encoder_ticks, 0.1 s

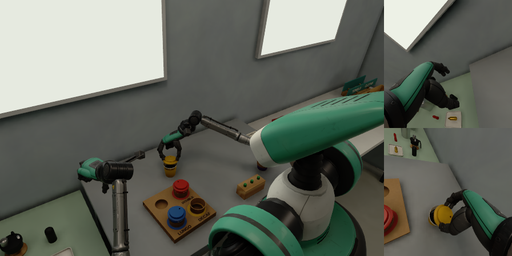R joints 59 26 -41 76 62 -72 -2, 611 -98 90, -11 14 -98, 82 57 -1, 47, tips 15 13 124, 24 75 125, 6 75 125, -10 43 56, -22 42 51. L joints 42 41 -19 113 26 -80 32, 588 262 212, 34 3 -94, -94 -7 -34, 80, tips 15 1 124, 24 -94 125, 7 -94 125, -10 -40 66, -22 -39 59. Torso joints 295. Base. Camera -85 537 852, 56 -63 -54, -73 -68 3
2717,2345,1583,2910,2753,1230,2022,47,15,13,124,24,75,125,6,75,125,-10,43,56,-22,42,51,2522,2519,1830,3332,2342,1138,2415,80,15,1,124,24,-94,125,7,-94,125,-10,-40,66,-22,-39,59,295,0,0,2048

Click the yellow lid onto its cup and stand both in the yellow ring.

2707,2345,1578,2932,2741,1233,2041,32,15,26,123,23,68,124,6,70,124,-10,43,56,-21,41,51,2522,2519,1830,3331,2342,1138,2415,80,15,1,124,24,-94,125,7,-94,125,-10,-40,65,-21,-38,59,295,0,0,2048
